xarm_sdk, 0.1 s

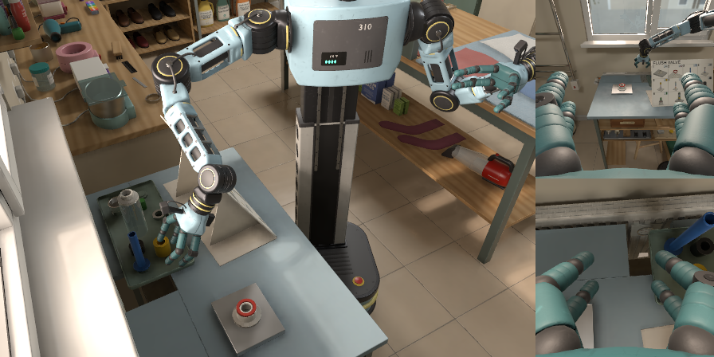R 515 -493 173, 21 -58 -79, -94 -34 0, 62, tips 19 -39 131, 19 39 131, -19 39 131, -19 -39 131. L 331 272 450, 40 -92 -7, -92 -40 -2, 112, tips 19 66 131, 19 -66 131, -19 -66 131, -19 66 131. Base. Camera 1267 -291 1015, -76 4 -65, 8 100 -3
right.set_servo_cartesian([514.6, -493.0, 173.0, 179.9, -37.8, -70.2])
right.set_gripper_position(471)
right.move_thumb(18.6, -39.1, 130.9)
right.move_index(18.6, 39.0, 130.9)
right.move_middle(-18.6, 38.8, 130.5)
right.move_ring(-18.6, -38.6, 131.1)
left.set_servo_cartesian([331.2, 272.1, 449.8, -166.3, -85.9, -80.3])
left.set_gripper_position(850)
left.move_thumb(18.6, 66.1, 131.0)
left.move_index(18.6, -66.2, 131.0)
left.move_middle(-18.6, -66.2, 131.0)
left.move_ring(-18.6, 66.2, 131.0)
base.move(0.0, 0.0, 0.0)

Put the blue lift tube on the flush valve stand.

right.set_servo_cartesian([473.8, -553.2, 189.9, 179.3, -40.2, -80.6])
right.set_gripper_position(472)
right.move_thumb(18.6, -38.3, 130.9)
right.move_index(18.6, 38.4, 131.0)
right.move_middle(-18.6, 38.3, 130.6)
right.move_ring(-18.6, -38.1, 131.1)
left.set_servo_cartesian([331.1, 272.1, 449.8, -165.4, -85.8, -81.2])
base.move(0.0, -0.1, 0.0)
